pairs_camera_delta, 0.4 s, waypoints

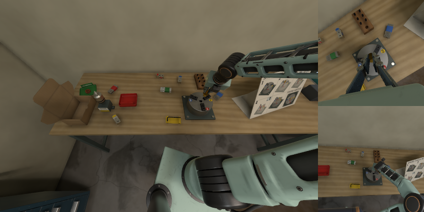R 296 -94 646, 14 16 98, 95 25 -18, 12. Base. Camera 1517, 0 -55 -84

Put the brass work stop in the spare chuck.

position x=-2 y=+18 z=+16 rotation rx=-0.5 ry=-0.5 rz=-0.8 grip=-12
